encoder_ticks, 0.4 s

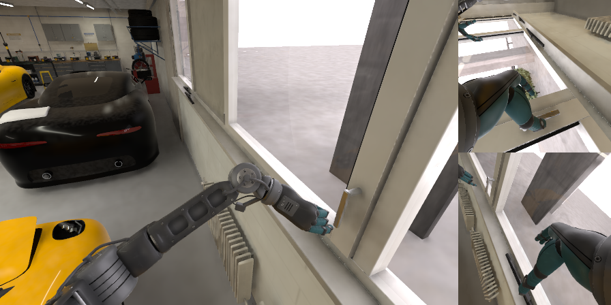R joints 56 108 -4 117 112 -96 24, 315 -427 1721, 0 0 -100, 100 0 0, 96, tips 15 -12 123, 21 106 124, 4 106 125, -13 107 122. L joints 63 31 -43 77 -81 61 66, 701 92 1499, 78 -40 -49, 48 88 3, 40, tips 15 -9 124, 15 -85 125, 7 -44 74, -10 -41 66. Torso joints 726. Base. Head 34 29. Camera 235 51 1917, 72 49 -49, 56 -83 0
2687,3275,2001,3374,3326,955,2322,96,15,-12,123,21,106,124,4,106,125,-13,107,122,2763,2403,1561,2929,1126,2737,2794,40,15,-9,124,15,-85,125,7,-44,74,-10,-41,66,726,0,0,2048,2434,2379

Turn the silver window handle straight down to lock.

2686,3275,2002,3374,3325,955,2322,96,15,-12,123,21,106,124,4,106,125,-13,107,122,2742,2446,1574,2993,1137,2740,2818,40,15,-8,123,15,-85,125,7,-43,74,-10,-41,66,726,0,0,2048,2434,2379
